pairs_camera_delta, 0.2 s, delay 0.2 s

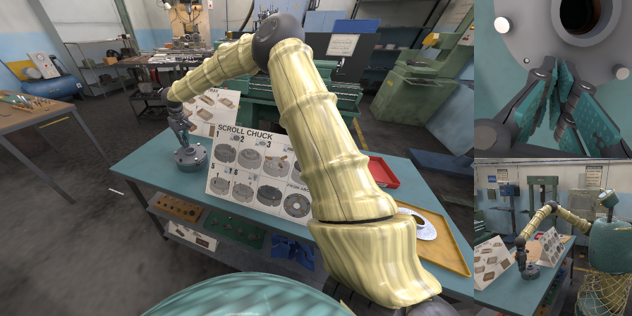R -274 -79 821, 0 76 64, -76 42 -49, 5. Base. Head -20 40. Camera 555, 0 -76 -64

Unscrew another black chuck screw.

position x=-1 y=+0 z=+0 rotation rx=+0.0 ry=-40.8 rz=-34.1 grip=+1 | base forward=+0 left=+0 turn_left=+0.0
